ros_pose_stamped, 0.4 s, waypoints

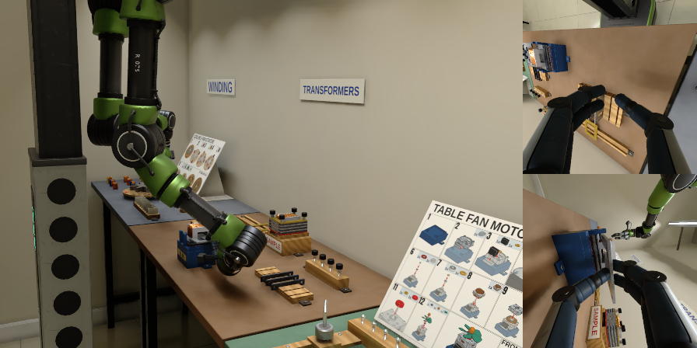R 263 -107 912, 0 100 7, 0 -7 100, 0, tips 0 -7 144, 12 8 146, -12 8 146. L 275 380 980, -1 -54 -84, -1 84 -54, 13, tips 0 16 146, 12 -15 147, -12 -15 147. Base. Camera -216 -1375 1340, 43 88 -17, 90 -44 2
right_pose: {position: {x: 0.2628, y: -0.1071, z: 0.9124}, orientation: {x: 0.002, y: 0.682, z: 0.731, w: 0.001}}
right_gripper: {position: 0.0000}
right_thumb: {thumb_x: 0.0000, thumb_y: -0.0066, thumb_z: 0.1438}
right_index: {index_x: 0.0115, index_y: 0.0082, index_z: 0.1459}
right_middle: {middle_x: -0.0115, middle_y: 0.0081, middle_z: 0.1463}
left_pose: {position: {x: 0.2750, y: 0.3803, z: 0.9804}, orientation: {x: 0.002, y: -0.960, z: 0.279, w: 0.003}}
left_gripper: {position: 0.0134}
left_thumb: {thumb_x: 0.0000, thumb_y: 0.0157, thumb_z: 0.1459}
left_index: {index_x: 0.0115, index_y: -0.0147, index_z: 0.1468}
left_middle: {middle_x: -0.0115, middle_y: -0.0149, middle_z: 0.1465}
base: {forward: 0.0000, left: 0.0000, turn_left: 0.000}

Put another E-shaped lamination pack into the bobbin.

right_pose: {position: {x: 0.2630, y: -0.0934, z: 0.9056}, orientation: {x: 0.003, y: 0.678, z: 0.735, w: 0.002}}
right_gripper: {position: 0.0001}
right_thumb: {thumb_x: 0.0000, thumb_y: 0.0194, thumb_z: 0.1277}
right_index: {index_x: 0.0115, index_y: -0.0178, index_z: 0.1300}
right_middle: {middle_x: -0.0115, middle_y: -0.0189, middle_z: 0.1303}
left_pose: {position: {x: 0.3686, y: 0.3081, z: 0.9484}, orientation: {x: 0.001, y: -0.997, z: 0.077, w: -0.001}}
left_gripper: {position: 0.0133}
left_thumb: {thumb_x: 0.0000, thumb_y: 0.0157, thumb_z: 0.1460}
left_index: {index_x: 0.0115, index_y: -0.0139, index_z: 0.1467}
left_middle: {middle_x: -0.0115, middle_y: -0.0151, middle_z: 0.1465}
base: {forward: 0.0004, left: -0.0007, turn_left: 0.000}
